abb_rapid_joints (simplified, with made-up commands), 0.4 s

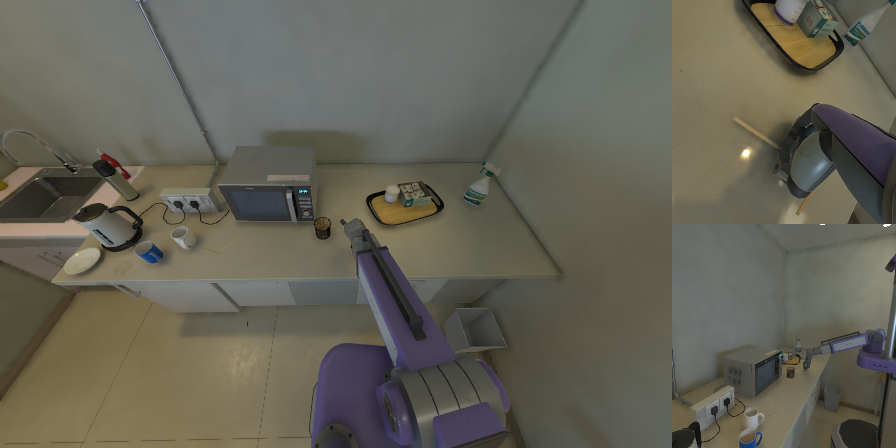R joints -16 70 65 -28 -63 81, 596 97 -2, -11 15 -98, 58 -79 -19, 0, tips 17 39 104, 20 51 101, 6 33 81, -8 30 73, -17 31 64. Torso joints 697. Base. Camera 32 177 879, 62 5 -78, 8 -100 0
MoveAbsJ [-16.4,69.7,65.4,-27.5,-63.1,81.3], v10, fine, tool0;
g_MoveTo 0.0;
Set_thumb [17.3,38.8,103.8];
Set_index [20.1,51.4,101.1];
Set_middle [6.3,33.0,80.7];
Set_ring [-8.4,29.7,72.9];
Set_little [-17.3,30.8,64.1];
Set_torso [696.9];
Set_base [0.0,0.0,0.0];

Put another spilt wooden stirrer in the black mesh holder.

MoveAbsJ [-16.3,73.1,54.5,-26.8,-66.1,79.6], v150, fine, tool0;
Set_thumb [17.4,43.9,100.9];
Set_index [20.0,49.6,100.3];
Set_middle [6.8,32.6,75.5];
Set_ring [-8.3,29.2,66.8];
Set_little [-16.2,30.8,60.2];
